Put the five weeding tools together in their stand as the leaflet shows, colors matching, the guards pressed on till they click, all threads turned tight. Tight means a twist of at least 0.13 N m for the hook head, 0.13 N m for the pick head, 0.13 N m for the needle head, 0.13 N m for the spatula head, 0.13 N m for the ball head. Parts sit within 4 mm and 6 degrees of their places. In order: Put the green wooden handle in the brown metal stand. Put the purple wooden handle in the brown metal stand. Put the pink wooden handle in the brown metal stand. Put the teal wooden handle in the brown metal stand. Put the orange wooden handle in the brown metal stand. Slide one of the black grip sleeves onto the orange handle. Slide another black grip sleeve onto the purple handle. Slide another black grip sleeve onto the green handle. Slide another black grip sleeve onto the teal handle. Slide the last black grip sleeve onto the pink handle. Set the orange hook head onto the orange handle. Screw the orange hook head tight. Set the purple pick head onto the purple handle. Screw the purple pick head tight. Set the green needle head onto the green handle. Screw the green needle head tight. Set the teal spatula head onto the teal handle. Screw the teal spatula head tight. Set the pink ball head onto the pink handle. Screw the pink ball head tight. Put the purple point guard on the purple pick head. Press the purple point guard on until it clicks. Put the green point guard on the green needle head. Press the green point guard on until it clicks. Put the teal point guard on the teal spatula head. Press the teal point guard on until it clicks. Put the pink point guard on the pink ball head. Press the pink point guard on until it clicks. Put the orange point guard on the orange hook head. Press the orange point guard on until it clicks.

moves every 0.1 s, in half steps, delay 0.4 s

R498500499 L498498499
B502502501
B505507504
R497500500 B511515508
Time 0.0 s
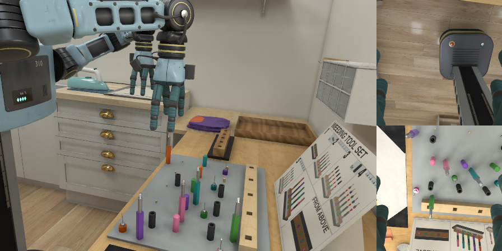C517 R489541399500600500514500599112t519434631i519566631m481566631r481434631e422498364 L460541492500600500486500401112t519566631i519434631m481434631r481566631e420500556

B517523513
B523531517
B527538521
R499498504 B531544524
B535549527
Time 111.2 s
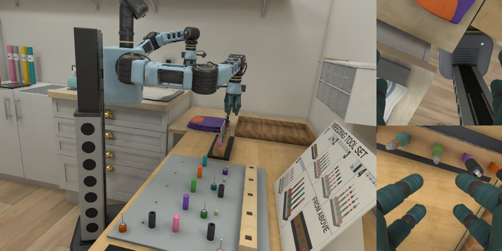C517 R553570545501600501494499600031t518477631i519524632m481523631r481477631e513527480 L503541628500600500520500402112t519566631i519434631m481434631r481566631e444500675

R465512329
R465520329499502502500
R466522332499502502500
R466526332
R466526332497502500500
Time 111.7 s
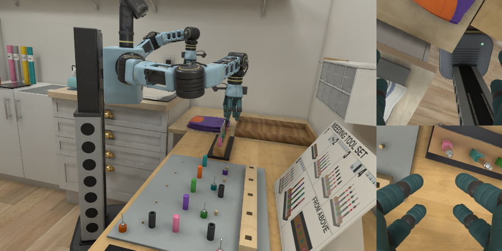C517 R547568513501600501495499600031t518477631i519524632m481523631r481477631e499527454 L503541628500600500520500402112t519566631i519434631m481434631r481566631e444500675

R466530332
R466530335497504500500
R466532335
R468534336
R466534335
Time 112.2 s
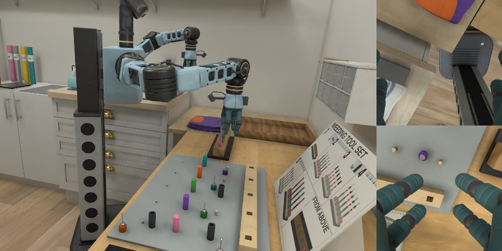C517 R541572480500600501496499600031t518477631i519524632m481523631r481477631e477527437 L503541628500600500520500402112t519566631i519434631m481434631r481566631e444500675

R467536338497502500500
R467538338e461498492
R467540338
R468540336498502499500
R467542338
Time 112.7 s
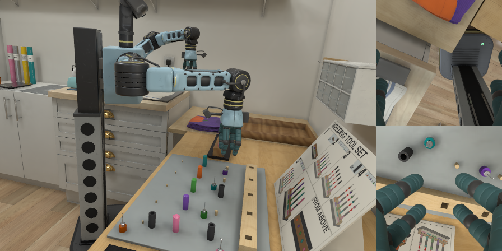C517 R535579448500600501497499600031t518477631i519524632m481523631r481477631e460524432 L503541628500600500520500402112t519566631i519434631m481434631r481566631e444500675

R468544339498504499500
R468544346
R472540364
R476532389
R483522424
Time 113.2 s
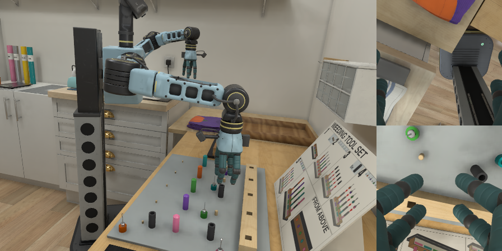C517 R529587416500600501498499600031t518477631i519524632m481523631r481477631e455523431 L503541628500600500520500402112t519566631i519434631m481434631r481566631e444500675

R491514454
R496506478
hold
hold
hold
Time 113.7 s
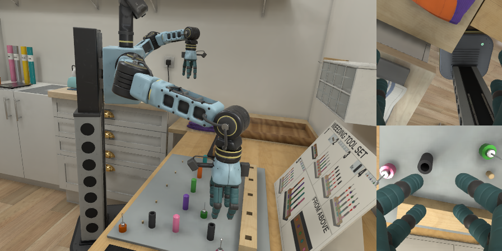C517 R524595390500600502500498600031t518477631i519524632m481523631r481477631e462526432 L503541628500600500520500402112t519566631i519434631m481434631r481566631e444500675

hold
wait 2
R498498503
R498496506
hold
hold
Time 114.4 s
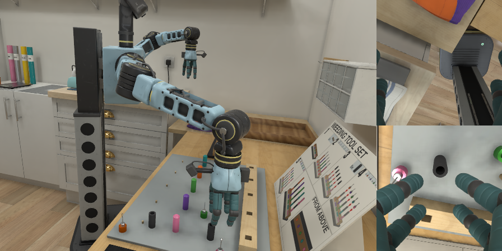C517 R524596387500600500500500600031t518477631i519524632m481523631r481477631e463526432 L503541628500600500520500402112t519566631i519434631m481434631r481566631e444500675

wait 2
R497516500
R497532500
R497544500
R497544500t500505500i500494499m500495500r500505500
R497534500
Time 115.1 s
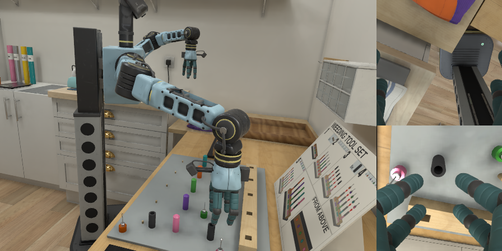C517 R524595388500600500500500600031t518477631i519524632m481523631r481477631e463526432 L503541628500600500520500402112t519566631i519434631m481434631r481566631e444500675

R496524502t500505500i500494500m500495500r500505500
Rt500505500i500495500m500495500r500505500
Rt500505500i500495500m500495500r500505500
Rt500503499i500496499m500497499r500504499
R499498502t500506498i500491497m500492497r500509497
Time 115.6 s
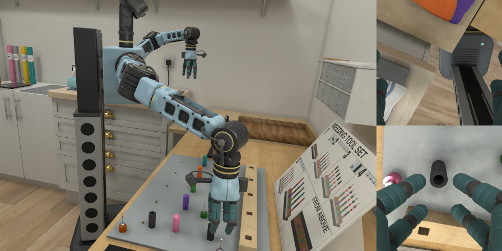C517 R524603388500600501500499600023t518480631i519520631m481520631r481480631e465528433 L503541628500600500520500402112t519566631i519434631m481434631r481566631e444500675

R499494502t500509496i500486494m500487495r500513494
R499488502i500486494
R499478502t500509497r500507497
R497466500t500508497i500487495m500496498
R497458500t500507498i500488496m500496499r500504499
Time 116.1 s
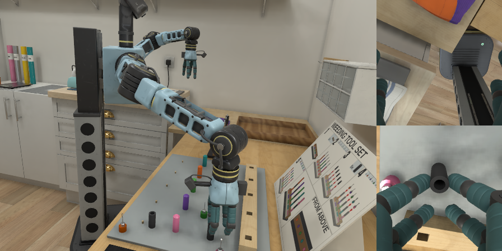C517 R524604388500600500500500600013t518485631i519515631m481513630r481488630e465528433 L503541628500600500520500402112t519566631i519434631m481434631r481566631e444500675

R497456500m500497499r500503499
R499466502i500489496
Rt500506498i500490496m500498499r500502499
Rt500505498i500491497m500499500r500501500
Ri500492497m500501500r500499500
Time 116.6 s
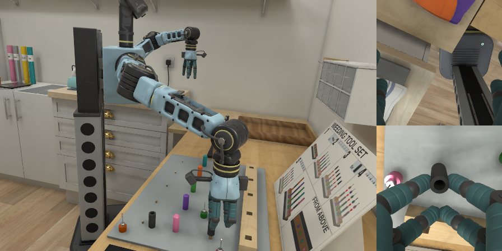C517 R524600387500600500500500600012t518486630i519514631m481507628r481494628e464527433 L503541628500600500520500402112t519566631i519434631m481434631r481566631e444500675

Rt500504499i500493498
R496498502m500501500r500499500
hold
hold
R504488532
R510476564
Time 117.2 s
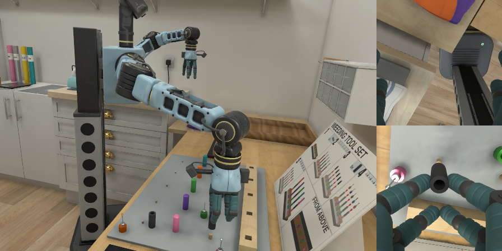C517 R524596387500600500500500600013t518486631i519515631m481508628r481493628e463526432 L503541628500600500520500402112t519566631i519434631m481434631r481566631e444500675

R517460606
R522450634500498500500
R523446652i500494498r500499501e463492493
R526444662t500504499
R525446666502498501500m500501501
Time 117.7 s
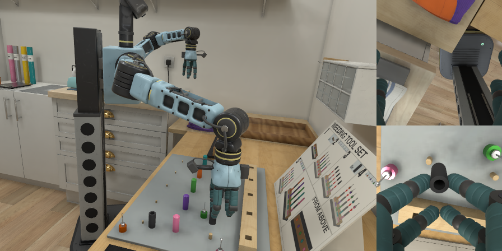C517 R525595393500600500500500600013t518486631i519515631m481508629r481492628e461525432 L503541628500600500520500402112t519566631i519434631m481434631r481566631e444500675

R525448666502498501500
R524450668t500503499i500495498
R526452669502498501500m500502500r500499500
R526454669t500502499i500496499r500498501
R528456670503498500500i500497499m500502501
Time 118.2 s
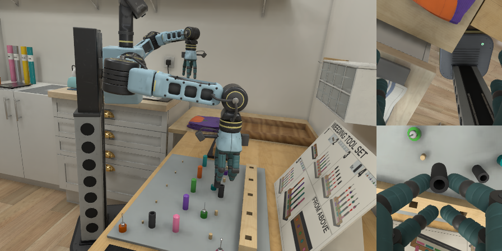C517 R530585422500600499499501600013t518486631i519515631m481509629r481491629e454523431 L503541628500600500520500402112t519566631i519434631m481434631r481566631e444500675

R526458669503496500500t500503499i500496499
R526460669t500504499i500494498m500498500r500502499
R526462669i500493498
R526464672502498501500t500504499e612510546
R526468672502498501500i500494498e615506556
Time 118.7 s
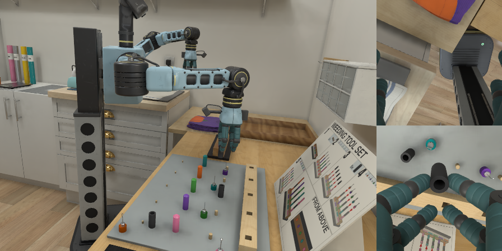C517 R535576454500600499498501600013t518485631i519515631m481511630r481490630e461524432 L503541628500600500520500402112t519566631i519434631m481434631r481566631e444500675

R526472672i500495498m500501500r500499500
R528478670t500503499i500496499r500498501
R528486670501498498500t500502499m500502501
R526492672501496498500i500496499r500498501
R526496672
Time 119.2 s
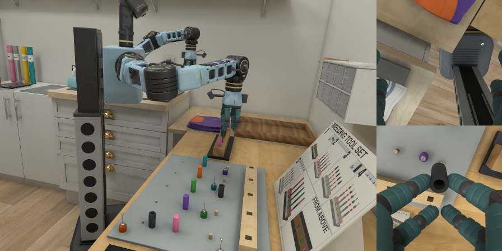C517 R541569487500600499496501600013t518486631i519515631m481509630r481492629e480526439 L503541628500600500520500402112t519566631i519434631m481434631r481566631e444500675

R526498672e586498626
R525500666t500503499i500495498m500500499r500501500e576492634
R522500647501498498500m500499499
R518500622i500494498
R512498583t500504499m500499499r500502499
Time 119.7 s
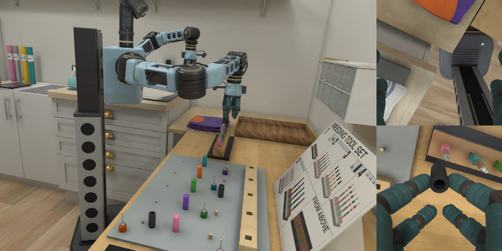C517 R547567520499600499494501600013t518485631i519515631m481511630r481489630e502527458 L503541628500600500520500402112t519566631i519434631m481434631r481566631e444500675

R505500551i500494498m500498500
R502500524
Rm500499500
hold
Rt500503499i500495498m500501500r500499500
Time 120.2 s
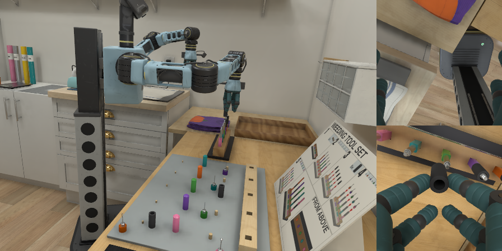C517 R551567546499600499494501600013t518486631i519515631m481510629r481491630e513526480 L503541628500600500520500402112t519566631i519434631m481434631r481566631e444500675

Rm500502501r500498501
Ri500496499
hold
Rm500501500
R498500496t500502499
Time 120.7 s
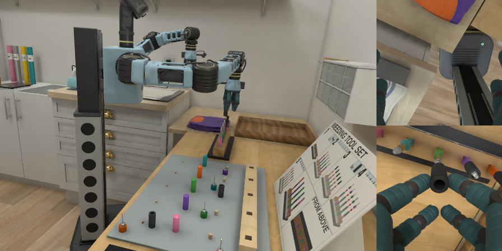C517 R551567548500600499494501600013t518486631i519515631m481509629r481491629e514526483 L503541628500600500520500402112t519566631i519434631m481434631r481566631e444500675

Rm500501500r500499500
R498500496t500502500
R498500496i500494498m500499500r500501500
Rt500504499i500493498m500498499r500502499
Ri500494498
